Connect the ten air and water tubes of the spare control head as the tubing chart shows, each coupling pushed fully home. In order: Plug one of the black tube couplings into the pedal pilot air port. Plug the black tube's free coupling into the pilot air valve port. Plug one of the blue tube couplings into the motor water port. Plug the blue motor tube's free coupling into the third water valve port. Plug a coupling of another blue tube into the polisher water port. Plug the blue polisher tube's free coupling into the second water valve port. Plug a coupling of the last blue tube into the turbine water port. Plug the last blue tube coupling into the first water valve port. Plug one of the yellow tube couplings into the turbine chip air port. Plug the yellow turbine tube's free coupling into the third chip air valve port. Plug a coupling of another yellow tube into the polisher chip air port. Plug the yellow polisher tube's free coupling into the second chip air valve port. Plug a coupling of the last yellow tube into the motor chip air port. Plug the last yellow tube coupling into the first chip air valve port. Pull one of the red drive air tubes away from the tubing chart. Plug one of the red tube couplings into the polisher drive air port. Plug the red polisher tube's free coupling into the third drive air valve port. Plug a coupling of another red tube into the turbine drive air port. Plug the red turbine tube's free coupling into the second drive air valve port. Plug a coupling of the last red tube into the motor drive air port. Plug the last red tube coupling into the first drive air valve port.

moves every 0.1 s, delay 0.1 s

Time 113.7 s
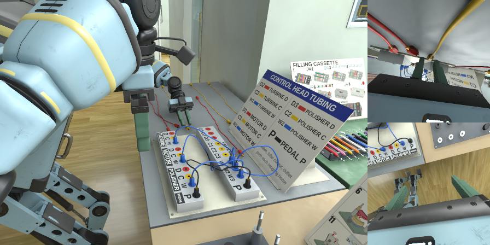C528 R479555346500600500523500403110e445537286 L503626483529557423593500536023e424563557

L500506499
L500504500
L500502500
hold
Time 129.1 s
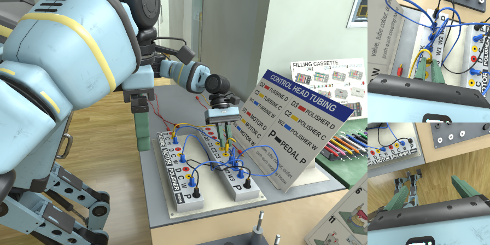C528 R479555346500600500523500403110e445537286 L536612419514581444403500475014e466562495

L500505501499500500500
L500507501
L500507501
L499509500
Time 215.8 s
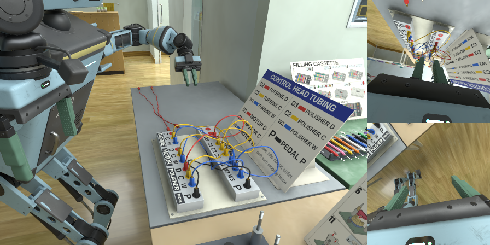C528 R447555327500600500491500400110e393536283 L505580488521564426596500527023e432543570

B499464558
B499465556
B499467552
B499470547
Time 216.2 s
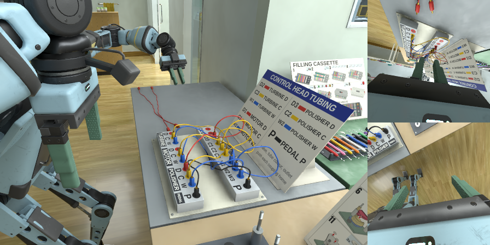C528 R462555324500600500508500400110e417536272 L493580493533564431590500543023e406543561

B499474541
B499479534
L500501501 B499483527
B500488519
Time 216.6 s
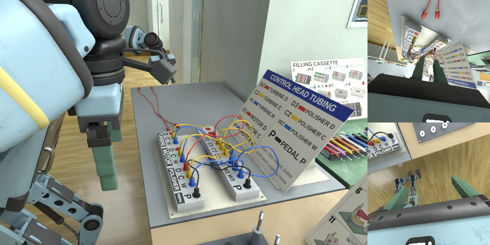C528 R473555324500600500520500402110e435536266 L483580495541565435585500553023e388543551

B500493510
hold
hold
hold
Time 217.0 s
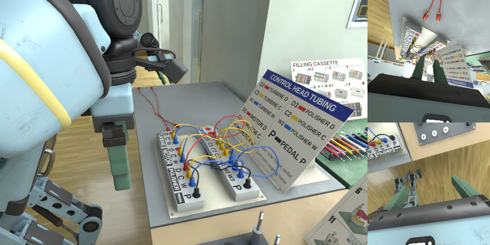C528 R476555324500600500522500403110e441536265 L482580495542565436583500555023e383543548

hold
hold
L500509503
L499520508500502500500
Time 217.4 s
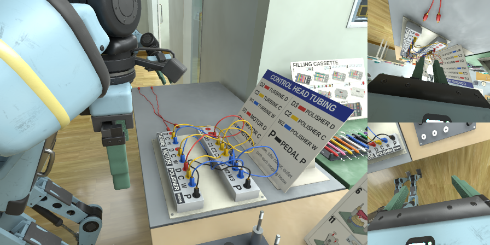C528 R475555324500600500522500403110e441536265 L482580495542564436583500555023e384543548

L499530511498505499500
L499538510497509499500
L497547504497513498500
L496553495496516498500
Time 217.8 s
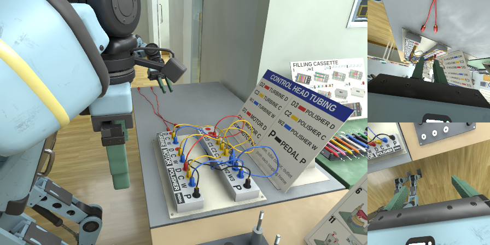C528 R475555324500600500522500403110e441536265 L481595499536562431588500547023e385545548

L495549486496515498500
L495541481497512499500e525512496
L495531481498508499500e517507497
L496522484499504499500
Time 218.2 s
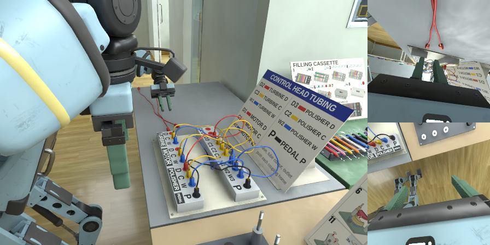C528 R475555324500600500522500403110e441536265 L479614493523558422596500528023e396552547

L497513491
hold
hold
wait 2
L503504489
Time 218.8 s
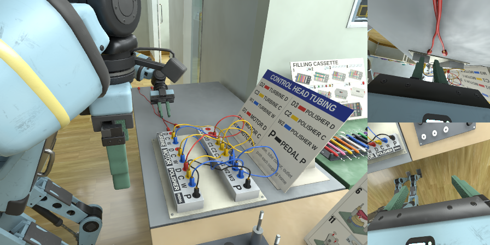C528 R475555324500600500522500403110e441536265 L478619490522557421597500526023e399553546

L507509478
L509514471500499501500
L509517472
L506516480500499500500
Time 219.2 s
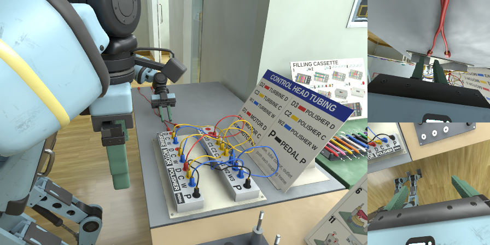C528 R475555324500600500522500403110e441536265 L481622482522557421596500527023e403555545

L503513491
L501509498
L500506499e499507499
L500503500
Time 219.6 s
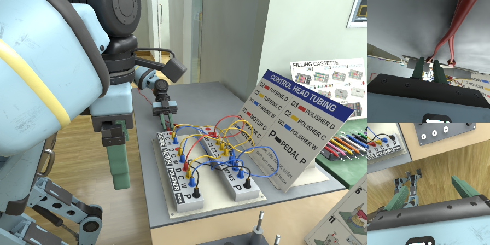C528 R475555324500600500522500403110e441536265 L482628477522557421596500527023e407559543

hold
hold
L499502500500500500477
hold
hold
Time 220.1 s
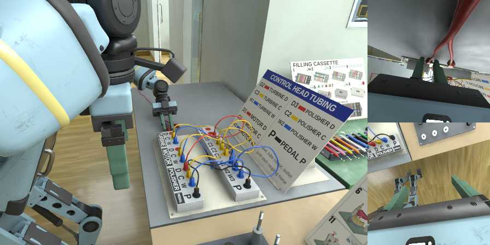C528 R475555324500600500522500403110e441536265 L482628477523557421596500528023e407560543

hold
L499496499501500501500
L500486497502501501500
L501479496505507501500
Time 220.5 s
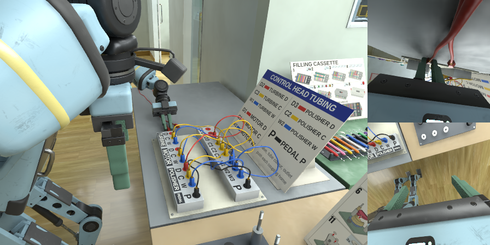C528 R475555324500600500522500403110e441536265 L482628476523557421596500528014e406560543

L501479496511515502500
L501481496517521503500
L502481497521525502500
L502481496522526500500e537469484
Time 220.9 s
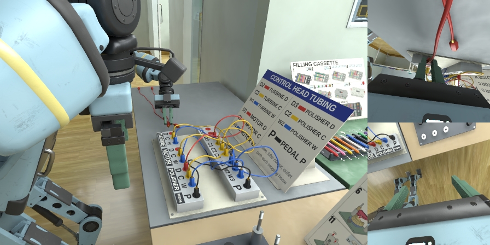C528 R475555324500600500522500403110e441536265 L482619474507569428600499509014e413552542

L502481495523527498500
L501482494522527495500
L501484493521528493500
L502485493521528491500
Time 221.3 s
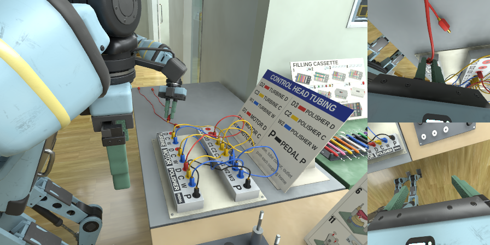C528 R475555324500600500522500403110e441536265 L483611472487589456595499470014e427540535

L502485492520527489500
L502486491518527487500e515475482
L503487489516527486500e512475483
L503488488515527484500e509478485
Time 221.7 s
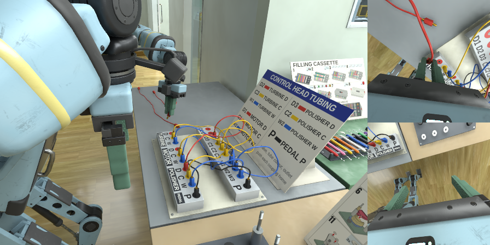C528 R475555324500600500522500403110e441536265 L484605469491599488576499435014e436530527

L503490487513527482500e505482489
L503492486511527481500e502484492
L503495484509527480500
L504500484507527479500
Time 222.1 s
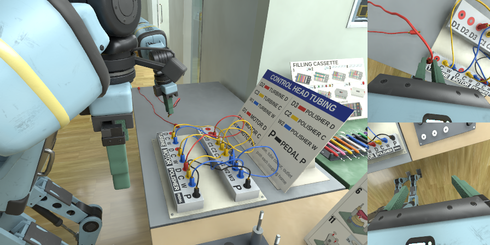C528 R475555324500600500522500403110e441536265 L485601463517598507543499410014e438521521

L504507485505527478500
L503514488502525480500
L502517492500522482500
L501519495500516487500e497522509
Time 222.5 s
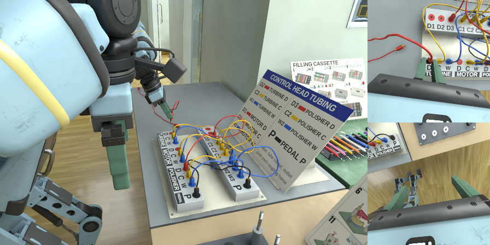C528 R475555324500600500522500403110e441536265 L486604457548588502505499400014e438524523

Re500500500 L500523495e503519502
L500519496500502498500e506515499
L501510499e503508499
Le501501499
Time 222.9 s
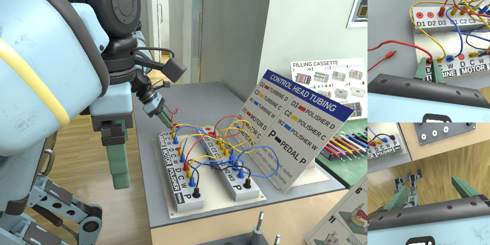C528 R475555324500600500522500403110e441536265 L486612455558581494490500400014e438532525

L500499500
hold
hold
hold
